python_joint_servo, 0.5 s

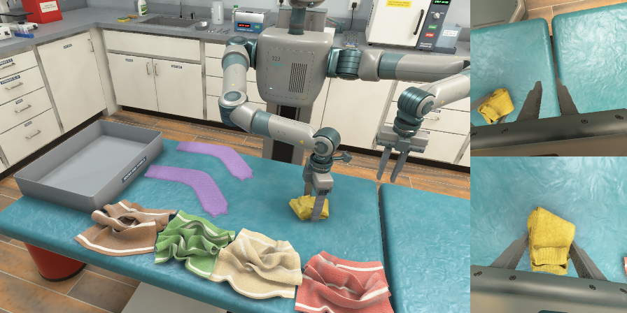R joints 79 -11 -85 64 77 -91 142, 599 195 13, 0 0 -100, 92 39 0, 85. L joints 117 68 -117 117 98 -84 46, 504 406 132, 0 -1 -100, 1 100 -1, 30. Torso joints 566. Base. Camera 1402 169 724, -79 -24 -56, -31 95 3
right.servo_j([1.378, -0.198, -1.489, 1.116, 1.349, -1.594, 2.479])
right.gripper.move(0.085)
left.servo_j([2.045, 1.184, -2.044, 2.040, 1.715, -1.461, 0.798])
left.gripper.move(0.030)
torso.move(0.566)
base.move(0.000, 0.000, 0.000)

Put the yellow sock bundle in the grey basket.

right.servo_j([1.378, -0.201, -1.489, 1.110, 1.349, -1.595, 2.477])
right.gripper.move(0.080)
